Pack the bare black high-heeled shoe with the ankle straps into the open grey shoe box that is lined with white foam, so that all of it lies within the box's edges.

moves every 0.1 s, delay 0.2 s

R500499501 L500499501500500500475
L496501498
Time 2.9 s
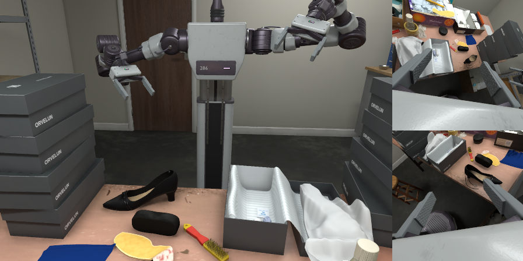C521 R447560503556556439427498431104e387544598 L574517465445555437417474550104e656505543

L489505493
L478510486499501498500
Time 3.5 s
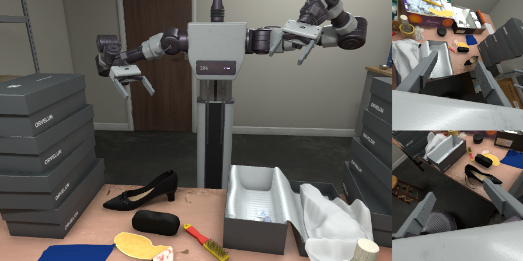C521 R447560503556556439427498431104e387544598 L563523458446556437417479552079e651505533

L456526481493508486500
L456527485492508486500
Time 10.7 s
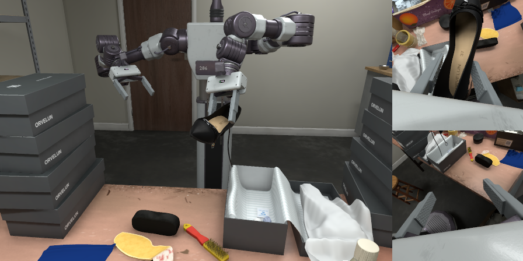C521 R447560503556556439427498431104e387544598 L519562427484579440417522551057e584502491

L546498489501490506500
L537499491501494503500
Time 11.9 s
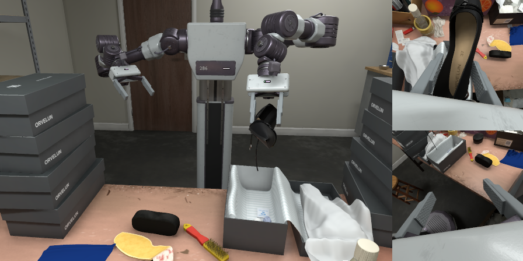C521 R446560503556556439427498431104e387544599 L545562420487579440406509532057e605503496

L501498502
hold
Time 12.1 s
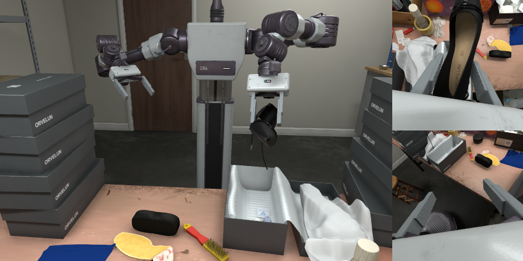C521 R447560503556556439427498431104e387544599 L546561420487579440406509532057e605503496

hold
hold
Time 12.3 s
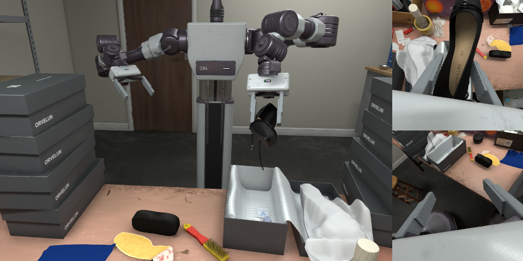C521 R446560503556556439427498431104e387544599 L545561420487579440406509532057e605503496

hold
hold
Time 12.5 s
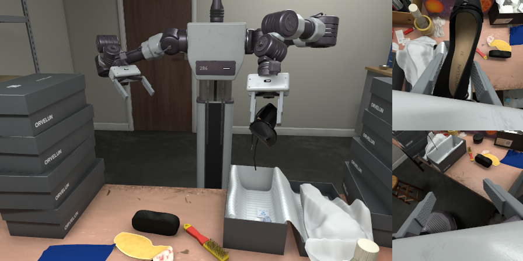C521 R446560503556556439427498431104e387544599 L545561420487579440406509532057e605503496

hold
hold
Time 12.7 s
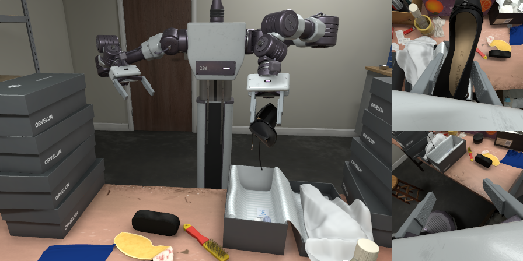C521 R446560503556556439427498431104e387544599 L545561420487579440406509532057e605503496

L501505501
L501513502
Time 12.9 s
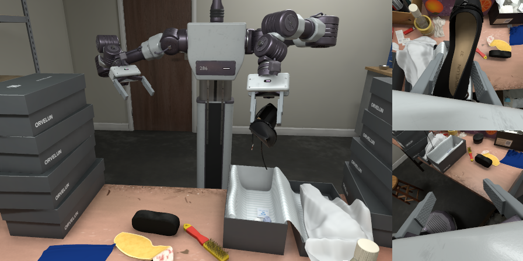C521 R446560503556556439427498431104e387544599 L545561420487579440406509532057e605503496

L501523503501501501500
L501530505502502502500
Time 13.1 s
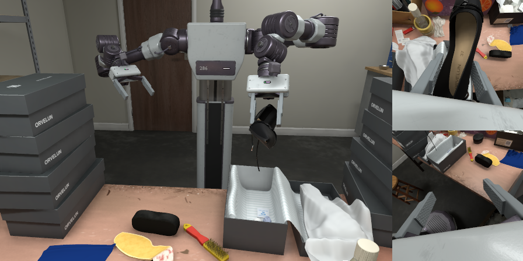C521 R446560503556556439427498431104e387544599 L545563420487579440406509532057e605504496

L501538508504502503500
L501543513506503504500
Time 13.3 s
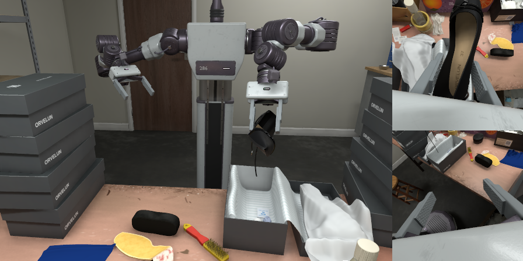C521 R446560503556556439427498431104e387544599 L545569420485579441406508533057e606506496

L500543519507504504500
L500542524507505505500
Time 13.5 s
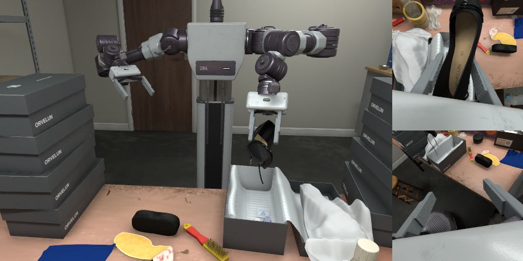C521 R446560503556556439427498431104e387544598 L545577422483581444406504535057e607511496

L500542522506505505500
L500545517506504504500
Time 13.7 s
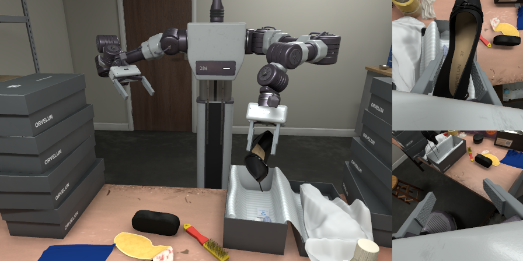C521 R447560503556556439427498431104e387544598 L545587426479583449408499538057e609517497

L499544510505503503500e498522502
L498542506503502502500
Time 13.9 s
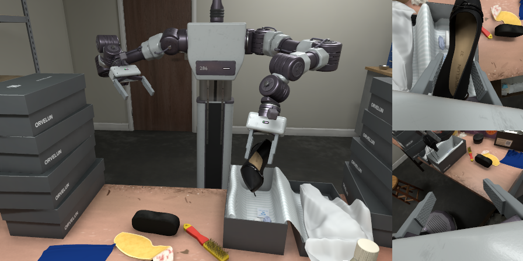C521 R447560503556556439427498431104e387544599 L545597430474585454409494541057e612522498

L498535504502501502500
L498527503
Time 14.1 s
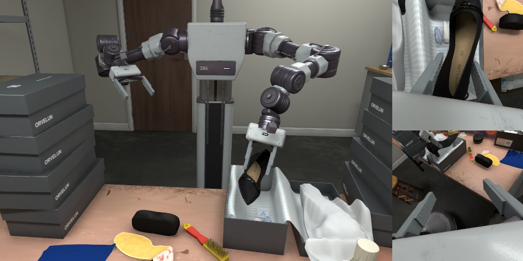C521 R447560503556556439427498431104e387544599 L544606432471586458410491543057e612527499

L497519503500501501500
L497515503
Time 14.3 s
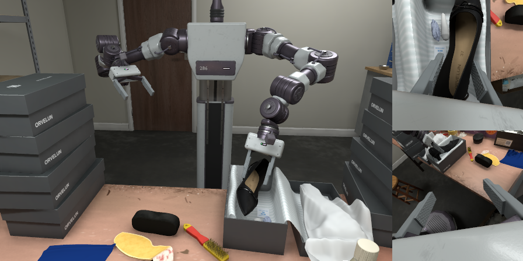C521 R446560503556556439427498431104e387544599 L544614432470586459410489543057e611532499

L497513503
L497512503
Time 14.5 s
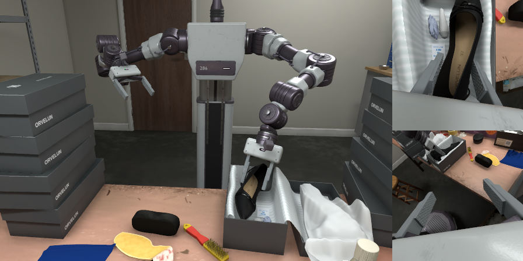C521 R446560503556556439427498431104e387544599 L543618433470586459411489544057e610535499

L496511503501500500500
L497510502
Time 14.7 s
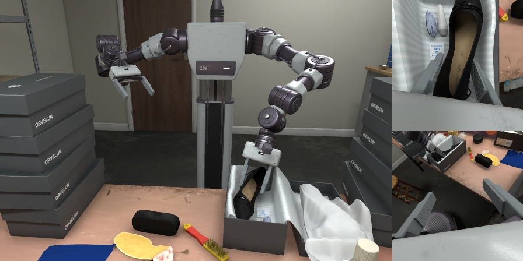C521 R447560503556556439427498431104e387544599 L542621433469586459411489544057e609537499

L498505502
hold
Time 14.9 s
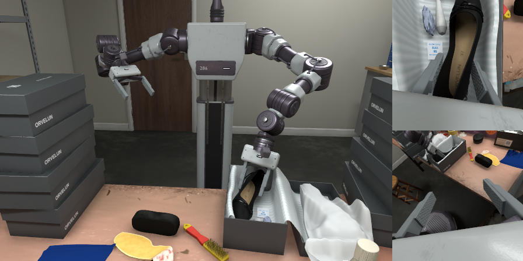C521 R447560503556556439427498431104e387544599 L541624433470586460411489544057e608538499

hold
hold
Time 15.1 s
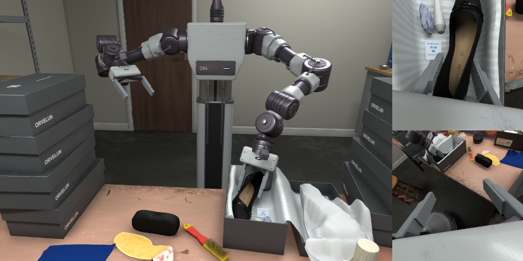C521 R446560503556556439427498431104e387544599 L540625434470586460411489544057e607539499

hold
L501499501500500500516
hold
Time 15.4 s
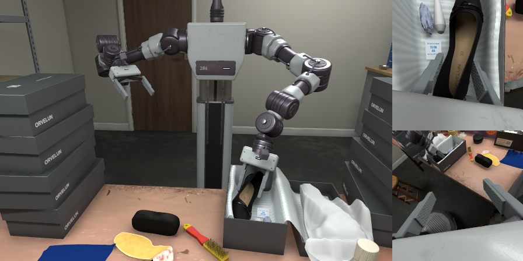C521 R447560503556556439427498431104e387544599 L541625434470587460411489544057e607539499

hold
hold
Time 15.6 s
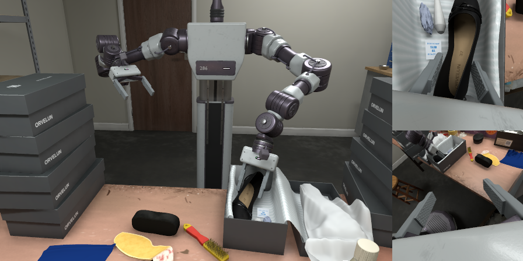C521 R446560503556556439427498431104e387544599 L540625434470587460411489544062e607539499

hold
hold
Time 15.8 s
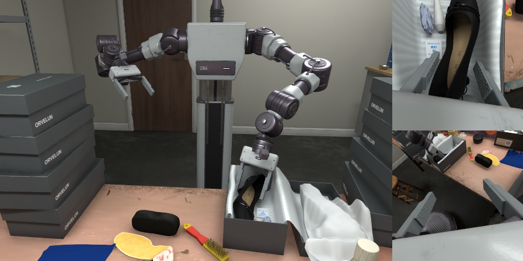C521 R446560503556556439427498431104e387544599 L541625434470587460411489544073e607539499

hold
hold
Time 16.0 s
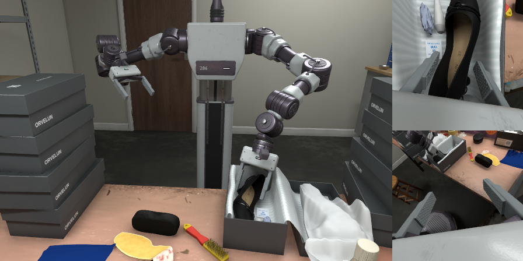C521 R446560503556556439427498431104e387544599 L541625434470587460411489544073e607539499

L502496502
L503489504
L504482505
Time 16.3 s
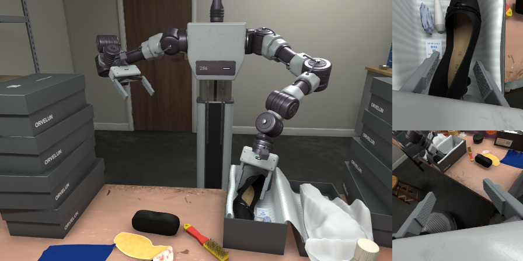C521 R446560503556556439427498431104e387544598 L541625434470587460411489544073e607539499

L505478506
L506473509
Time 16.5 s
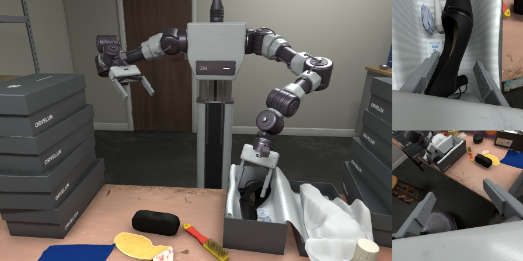C521 R446560503556556439427498431104e387544599 L541622434470587460411489544073e608538499

L507466511
L509458515499499499500
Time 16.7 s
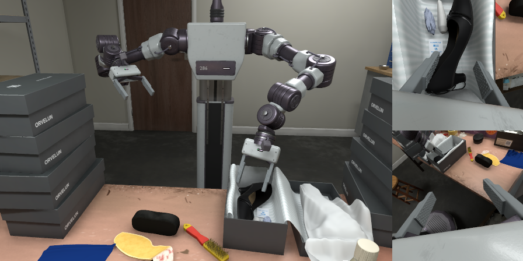C521 R446560503556556439427498431104e387544599 L542617436470587460411489544073e610536500

L511453518498497496500
L512450521497495493500
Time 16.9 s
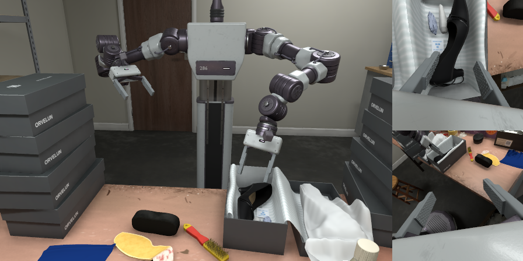C521 R446560503556556439427498431104e387544599 L544610438470586460411489544073e614532500

L512449523496495491500e499463496
L510452523496495492500e495458495
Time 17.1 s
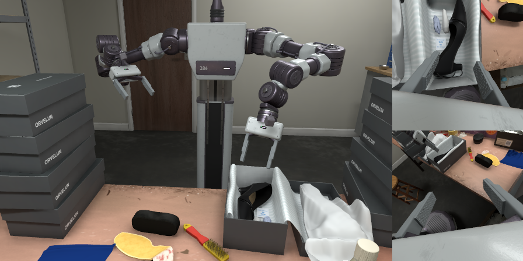C521 R447560503556556439427498431104e387544599 L546599442474587457409493541073e617527501

L508457522497496493500e491453496
L507467519499497494500e490456498
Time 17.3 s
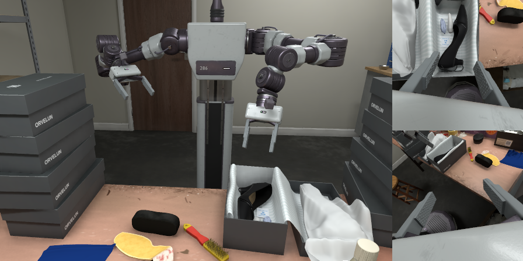C521 R447560503556556439427498431104e387544599 L548589447481586453407500538073e618519501

L506476515500498496500e493463501
L504486510e496476502
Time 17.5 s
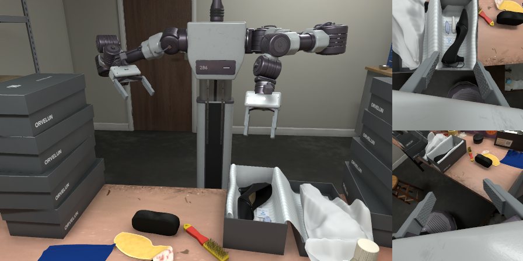C521 R446560503556556439427498431104e387543599 L549580451486586451407505535073e616509500

L502494505e498489501
hold
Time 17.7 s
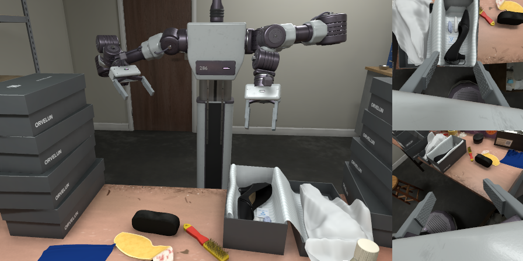C521 R446560503556556439427498431104e387544598 L550576454489586451406507534073e615501500

hold
hold
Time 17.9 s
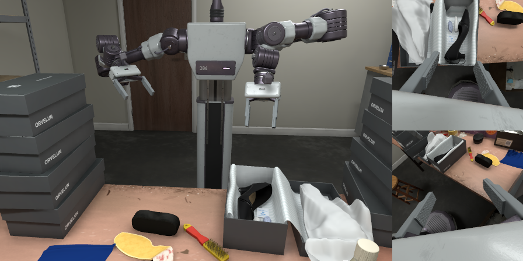C521 R446560503556556439427498431104e387544598 L551575455489586451406507534073e615498501

L501499501
hold
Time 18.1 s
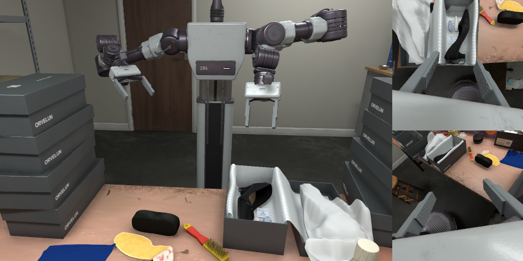C521 R447560503556556439427498431104e387544598 L551575454489587451406507534073e615498501

hold
hold
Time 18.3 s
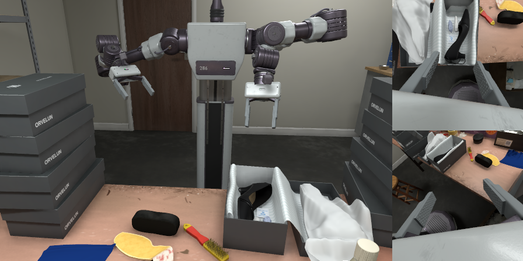C521 R446560503556556439427498431104e387544598 L550575455489587451406507534073e615498501

hold
hold
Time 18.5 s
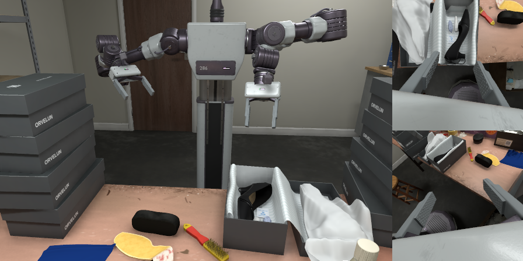C521 R446560503556556439427498431104e387544598 L550575455489587451406507534073e615498501

hold
hold
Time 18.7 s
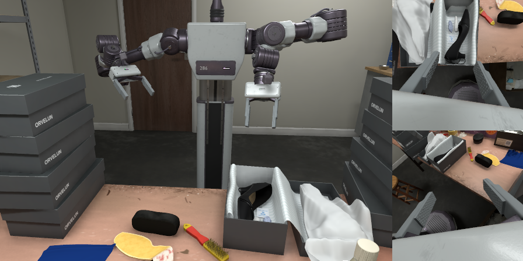C521 R446560503556556439427498431104e387544598 L551575454489587451406507534073e615498501

done
